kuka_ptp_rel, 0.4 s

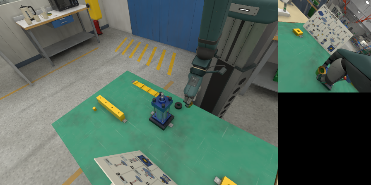R joints -25 66 125 -48 0, 422 189 139, 0 0 -100, 90 43 0, 15, tips 15 25 124, 15 65 126, 6 44 64. Torso joints 937. Base. Camera 756 463 645, -23 -65 -72, -90 43 -11

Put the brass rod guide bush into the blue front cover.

PTP_REL {A1 4.62, A2 -14.38, A3 3.87, A4 10.56, A5 0.09}
GRIP(0.0)
